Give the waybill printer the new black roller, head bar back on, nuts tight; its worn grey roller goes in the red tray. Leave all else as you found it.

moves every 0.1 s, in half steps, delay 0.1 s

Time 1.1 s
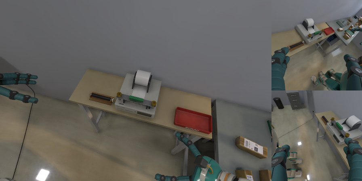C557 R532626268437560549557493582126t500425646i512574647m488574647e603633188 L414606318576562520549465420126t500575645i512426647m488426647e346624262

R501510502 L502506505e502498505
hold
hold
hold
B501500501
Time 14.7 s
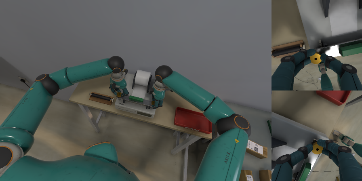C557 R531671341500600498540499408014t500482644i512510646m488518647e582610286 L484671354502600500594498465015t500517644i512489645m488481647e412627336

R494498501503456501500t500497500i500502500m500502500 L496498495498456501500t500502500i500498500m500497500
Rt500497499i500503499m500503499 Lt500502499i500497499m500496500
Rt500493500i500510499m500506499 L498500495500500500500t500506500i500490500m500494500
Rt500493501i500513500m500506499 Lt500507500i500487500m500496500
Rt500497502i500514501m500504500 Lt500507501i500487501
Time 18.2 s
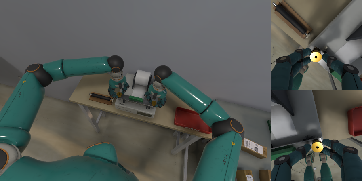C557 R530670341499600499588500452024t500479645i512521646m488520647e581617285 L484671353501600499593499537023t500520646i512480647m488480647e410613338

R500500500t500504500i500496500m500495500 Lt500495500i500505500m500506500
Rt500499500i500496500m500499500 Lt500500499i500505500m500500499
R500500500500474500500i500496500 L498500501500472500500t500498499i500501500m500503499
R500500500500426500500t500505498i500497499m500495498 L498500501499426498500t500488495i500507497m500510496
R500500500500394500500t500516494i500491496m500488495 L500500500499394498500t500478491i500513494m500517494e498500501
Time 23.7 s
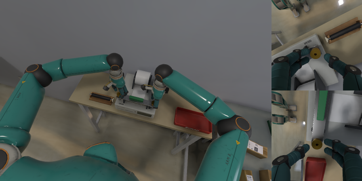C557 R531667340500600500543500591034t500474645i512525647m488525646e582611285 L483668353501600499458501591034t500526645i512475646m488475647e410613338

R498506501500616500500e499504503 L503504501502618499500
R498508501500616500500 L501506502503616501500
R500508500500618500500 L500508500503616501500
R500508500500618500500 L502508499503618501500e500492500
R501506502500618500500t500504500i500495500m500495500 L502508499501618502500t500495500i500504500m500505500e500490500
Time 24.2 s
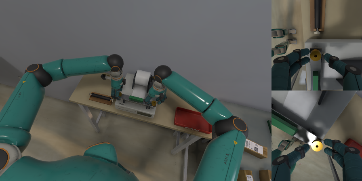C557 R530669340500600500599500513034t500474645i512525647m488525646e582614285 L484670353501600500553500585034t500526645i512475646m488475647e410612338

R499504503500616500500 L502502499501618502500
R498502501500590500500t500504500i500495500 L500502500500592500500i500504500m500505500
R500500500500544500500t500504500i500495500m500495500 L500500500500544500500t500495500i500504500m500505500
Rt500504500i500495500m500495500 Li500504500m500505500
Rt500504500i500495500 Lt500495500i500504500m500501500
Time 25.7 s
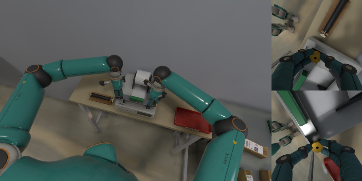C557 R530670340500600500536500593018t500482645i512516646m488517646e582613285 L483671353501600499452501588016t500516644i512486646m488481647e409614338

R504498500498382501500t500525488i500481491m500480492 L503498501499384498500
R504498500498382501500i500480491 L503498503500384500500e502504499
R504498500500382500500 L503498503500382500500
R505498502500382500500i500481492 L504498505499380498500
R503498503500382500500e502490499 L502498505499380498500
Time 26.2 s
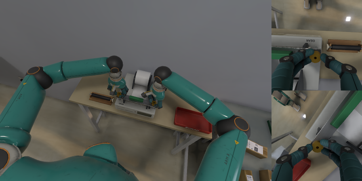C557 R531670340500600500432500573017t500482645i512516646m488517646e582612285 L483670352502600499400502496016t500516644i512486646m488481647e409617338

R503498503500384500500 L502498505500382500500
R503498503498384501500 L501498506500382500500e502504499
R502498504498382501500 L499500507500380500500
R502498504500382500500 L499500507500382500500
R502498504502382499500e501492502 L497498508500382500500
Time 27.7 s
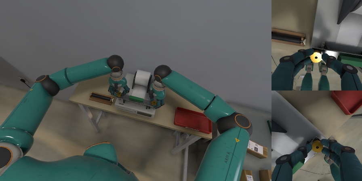C557 R530670341500600499555499416022t500480645i512518647m488519647e581608286 L484670353502600500599498488021t500520645i512485646m488480647e412627336

Rt500494500i500507500m500506500 Lt500505499i500491500m500494500
R499500498500500500500i500507500 L499500498498500501500t500506500i500490500m500496500
Ri500505500m500503500 Li500493500
Ri500502500 Lt500502500i500497500
R500498500500526500500 L500498500502528499500e497488503
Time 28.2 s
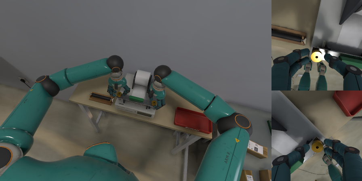C557 R530670341500600499555499416033t500474645i512525647m488525647e581608286 L484670353501600499599498489034t500527645i512475646m488475647e412627336

R500496500500574500500 L499496498503574501500t500499500
R502492499500606500500e502494499 L499492498503606501500
R503492501500616500500e502492499 L500492500500616500500
R503490501500618500500e502494499 L500490500500616500500
R502492499500618500500 L499492498501618502500
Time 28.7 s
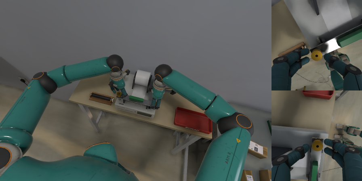C557 R531668341499600499456499410034t500474645i512525647m488525647e582607286 L484668353501600499541499409033t500526645i512475646m488475647e411622337

R502494499500618500500 L497494499503618501500
R502498499500616500500 L498496501502616499500
R499500498499618498500 L498498501500618500500
R499500498500618500500e500498500 L498500501501618502500
R499498498500618500500 L499500503503618501500
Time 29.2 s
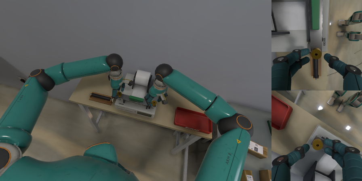C557 R531667340500600500401500488034t500474645i512525647m488525647e582608285 L483668353501600499445500416033t500526645i512475646m488475647e410618338

R501498497500616500500 L501498502503618501500
R499500498500616500500 L500500500501616502500e497484503
R500500500500618500500 L499500503500616500500
R500500500500618500500e498498501 L499500503500618500500
R497500499500618500500 L501498502503618501500
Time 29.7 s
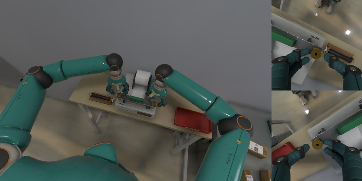C557 R531667340500600500446500584034t500474645i512525647m488525647e582609285 L483668353502600499401502512033t500526645i512475646m488475647e409615338

R497500499500618500500 L501500502503616501500
R499502498500616500500 L500502500501616502500
R500502500500616500500e499502503 L501500502501618502500
R498502501500618500500 L503502501503618501500
R498504501500618500500 L502506499502618499500
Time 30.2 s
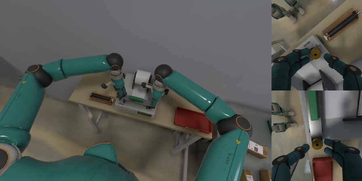C557 R530668340500600500561500580034t500474645i512525647m488525647e582610285 L483668353501600500478501597033t500526645i512475646m488475647e410614338

R498506501500618500500 L500506500500618500500
R499508503500618500500e496506502 L500508500501616502500e501492502
R499510503500618500500e498504501 L502508499503616501500e501490502
R501508502500618500500t500504500i500495500m500495500 L502506499503618501500t500496500i500504500m500505500
R500504500500616500500 L502504499503618501500
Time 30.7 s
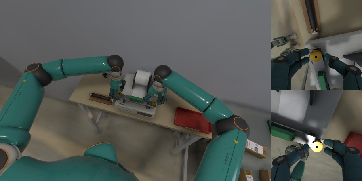C557 R530670341500600499600500492032t500475645i512525647m488524647e581613286 L484670353501600500570500572032t500525645i512475646m488476647e410612339

R500500500500590500500t500504500i500495500m500495500 L500500500502592499500t500496500m500505500
R500500500500544500500t500504500i500495500m500495500 L500500500500544500500t500496501i500504501m500505500
Rt500504500i500495500m500495500 L500500500t500496501m500505500
Rt500504500i500495500m500495500 Lt500496500i500504500m500501500
Rt500499500i500494500m500499500 Lt500499500i500505500m500499500
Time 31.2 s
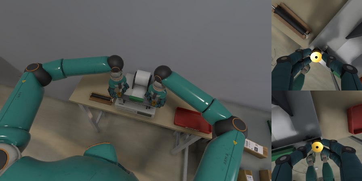C557 R530670340500600499588500452020t500480645i512518647m488518647e581614286 L484670353501600500593499537021t500520646i512481647m488481647e410612339

R500500500500474500500t500504499i500496499m500496499 L500500500500474500500i500506500
R500500500500426500500t500515494i500489495m500488495 L498500501500426500500
R500500500500394500500t500524489i500483492m500482492e500488500 L498500501499394498500t500494498i500503499m500505499
R500500500500384500500t500519492i500487494m500486494 L500500500497384499500t500483494i500509496m500513496
R502498499500382500500i500487495m500486495 L500500500497382499500t500474488i500516492m500520492e502502499
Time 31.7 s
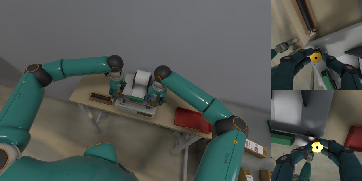C557 R530670340500600499595500531017t500482645i512515646m488516646e581612286 L483670353501600499537500593017t500518646i512485646m488481647e410613338

R502498499500382500500 L500500500499382498500i500517492
R502498499500382500500 L502500499499384498500t500476487i500517492m500520491
R502498499501382502500t500519492i500486495 L502500499497382499500t500475487i500518492m500521491
R502498499501382502500m500485495e504490498 L502498499499382498500
R502498499500382500500 L503498501499382498500
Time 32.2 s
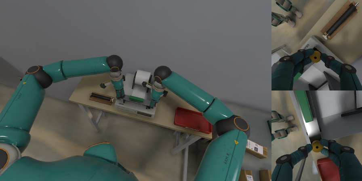C557 R530670340500600500525500597017t500482645i512515647m488516646e582611285 L483670353501600499442501582016t500516645i512485646m488481646e409615338

R503498501500384500500t500520491i500484493m500484494 L503498501499382498500e500504500
R503498501500384500500t500519492i500485494m500485494 L503498503500382500500
R503498501500382500500 L502498504500382500500
R503498501500382500500t500520491i500484493m500484493 L502498504499382498500
R503498501500382500500t500521491i500483493m500483493e500490500 L502500504499382498500
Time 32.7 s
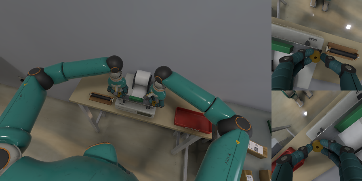C557 R531670340499600500425500566016t500482645i512516647m488516647e582610285 L483670352501600499401501484016t500516645i512485646m488482646e409618338

R503498501500382500500t500523489i500481492m500481492 L500500504500382500500
R501500502499382498500t500524488i500480491m500480491 L501498506500382500500e502504499
R501500502499382498500 L499500507500382500500
R501498502498384501500 L498500505500382500500
R501498502498384501500e499492503 L498500505500380500500
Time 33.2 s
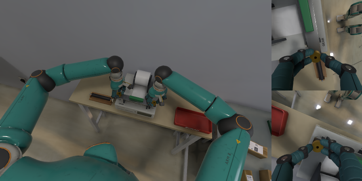C557 R531670341499600499412499452016t500483645i512516647m488516646e582609285 L484670352502600499481499402016t500516645i512485646m488482646e411621337

R501498502500382500500 L496500506500382500500
R501498502502382499500 L495500504500382500500
R500498500502382499500 L495500504498382501500e501510497
R500498500500382500500 L495500502498382501500
R500498500500382500500t500513495i500490496m500489496 L495500502500380500500t500487495i500510497m500511497
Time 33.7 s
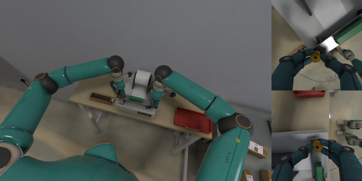C557 R531670341499600499494499400016t500483645i512515646m488516646e582608286 L485670353502600499572498431016t500516645i512485646m488482646e412625336

R500498500502384499500t500501500i500500501m500499500e498492501 L494500501498380501500t500499500i500501500m500500501
R500498500502410499500t500499500i500502500m500501500 L494500501498410501500t500501500i500498500m500498500
R500500500500456500500t500498500i500503500m500502500 L495502498500458500500t500502500i500497500m500497500
Rt500497499i500503499m500503499 L497502497500488500500t500502499i500496500m500496499
Rt500493500i500508500m500507500 Lt500505499i500491500m500494500
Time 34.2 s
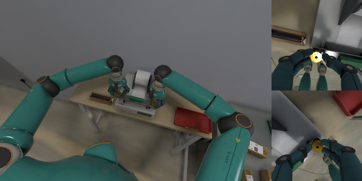C557 R530669341500600499555499416022t500480645i512519647m488519647e581607286 L484670353502600500599498489023t500521646i512482646m488479647e412628335

Rt500493500i500507500m500507500 Lt500506499i500491500m500496500
Rt500496501i500505500m500505500 Lt500505500i500494500
Rm500502500 Lt500502500i500498500
R500498500500524500500 L500498500500526500500
R501496502500570500500 L500496500501570502500
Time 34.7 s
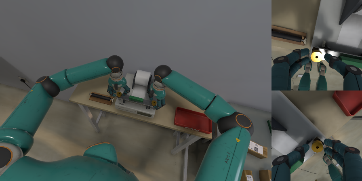C557 R530669341500600499548499412034t500474646i512525647m488526647e582607286 L484670353502600500598498481034t500526645i512475647m488475646e412628335

R503494501500600500500 L500492500501600502500e493464510
R502492499500610500500 L500490500502610499500e488452512
R502490499499612498500 L500490500502612499500e491464509
R500490500499612498500 L499490498501610502500e495480504
R500494500500610500500 L498494501501610502500e497486503
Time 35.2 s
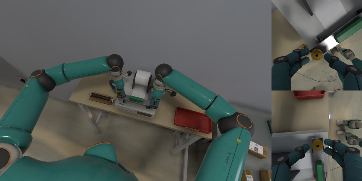C557 R531667341500600499443499418034t500474646i512525647m488526647e582607286 L484668353501600500527499404034t500526645i512475647m488475646e410619338

R502496499500610500500e503494497 L498496501500612500500
R501500497500612500500 L497500499500612500500
R500498500500612500500 L498498501502610499500
R499502498500612500500 L500500500503610501500
R501500497500612500500e502498499 L501500502503612501500
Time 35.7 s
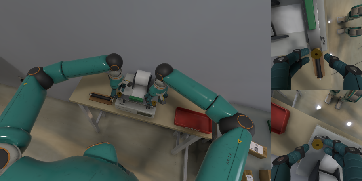C557 R531667341500600500400500499034t500474646i512525647m488526647e582608285 L483667353502600500437501422034t500526645i512475647m488475646e409616338

R501500497500610500500 L499500503501612502500
R500500500500610500500 L498500501501610502500
R497500499500612500500 L500500500500612500500
R497500499500612500500 L501500502500612500500
R500500500500610500500e498498501 L501498502503610501500e499486503
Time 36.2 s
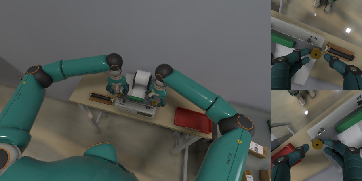C557 R531667340500600500450500587034t500474646i512525647m488526647e582608285 L483668353501600499401502517034t500526645i512475647m488475646e409615338

R500500500500610500500 L501500502503610501500
R498500501500612500500 L501500502503612501500
R497504499500612500500 L501504502501612502500
R498504501500612500500e498502501 L501504502501612502500
R500506500500610500500 L502506499500610500500
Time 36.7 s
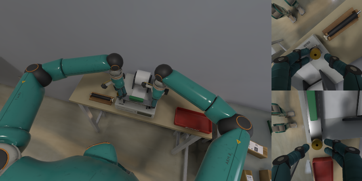C557 R530668340500600500551500586034t500474646i512525647m488526647e582609285 L483668353501600499466501594034t500526645i512475647m488475646e410613338

R500508500500610500500 L502508499502610499500
R498512501500612500500 L500512500503612501500
R499508503500612500500t500506500i500495500m500495500e497504503 L500508500503610501500t500496500i500505500m500505500
R501502502500612500500e499500503 L502502499501610502500
R501500502500586500500t500506500i500495500m500495500 L502500499501586502500t500496500i500505500
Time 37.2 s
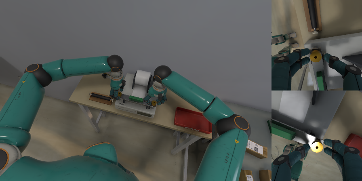C557 R530669341500600500600500498027t500478646i512522647m488523647e582611286 L484670353501600499565500576028t500524645i512478647m488478647e410612338

R500500500500540500500t500506500i500495500m500495500 L500498500500542500500t500496500i500505500m500505500
Rt500501500i500495500m500495500 Lt500496500i500505500m500505500
Ri500495500m500495500 Lt500496500i500505500m500505500
Ri500495500m500499500 Lt500501500i500505500m500499500
R500500500500500500500i500494499 Lt500496499i500503499m500504499
R500500500500494500500t500506498i500497499m500495499 L501502502500492500500t500486495i500510496m500512496
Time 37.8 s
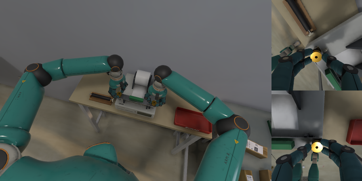C557 R530669340500600500598500481021t500479646i512516647m488518647e582611286 L484670353501600499578500563021t500521645i512483647m488481647e410612339

R500500500500454500500t500516494i500490496m500488496 L501502502500454500500t500481492i500513494m500516494e500496500
R499500498500412500500t500518493i500489495m500487495 L501500502500412500500i500513495
R499500498500394500500t500519492i500487494m500486494 L500500500499394498500t500483493i500513495m500516494
R501500497500390500500t500519492i500486494m500485494 L498500501499390498500t500482493i500514495m500517494
R502498499500390500500t500520491i500486494m500484494e502490499 L499498503500390500500t500480491i500516493m500519492
